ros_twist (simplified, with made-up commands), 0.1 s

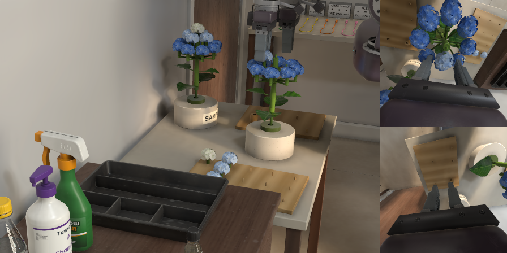R 357 -211 979, -1 0 -100, 0 100 0, 25. L 395 -1 1004, 0 8 -100, 0 100 8, 54. Base. Camera 88 1640 1446, 28 -89 -37, -95 -30 2

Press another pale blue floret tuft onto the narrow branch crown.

right_twist: {linear: {x: 0.000, y: 0.000, z: 0.000}, angular: {x: 0.00, y: 0.00, z: 0.00}}
right_gripper: {position: 0.025}
left_twist: {linear: {x: -0.001, y: -0.001, z: 0.109}, angular: {x: 0.00, y: 0.00, z: 0.00}}
left_gripper: {position: 0.054}
cmd_vel: {linear: {x: 0.000, y: 0.000}, angular: {z: 0.00}}
